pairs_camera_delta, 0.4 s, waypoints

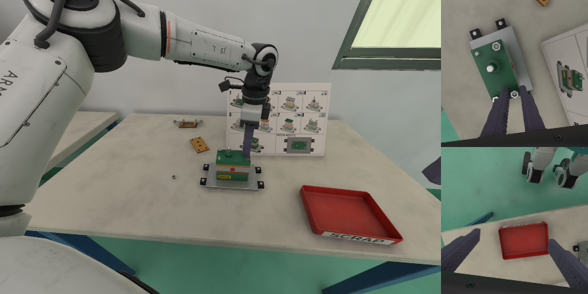R 370 54 185, -1 79 62, -92 -26 31, 128. L 88 8 490, 0 78 62, 27 -60 75, 21. Base. Head 24 38. Camera 430, 0 -78 -62

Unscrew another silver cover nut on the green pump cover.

R: position x=+0 y=+0 z=+0 | L: position x=+0 y=+0 z=+0 rotation rx=+0.0 ry=+14.4 rz=+11.3 | head pan=-0.1 tilt=-0.1
